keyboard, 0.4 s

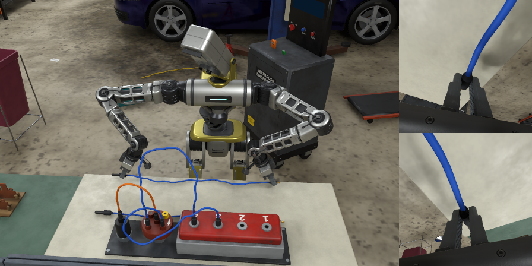R -374 1119 1233, -46 89 3, -18 -7 -98, 13. L 315 1131 1185, 47 88 -5, -5 8 100, 14. Base. Camera 1185, -1 58 81, 100 2 0

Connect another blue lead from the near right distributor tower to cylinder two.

R> d70 r79 s38 k8 e10 l11 x13 L> d3 r71 s29 k8 q13 j9 x14
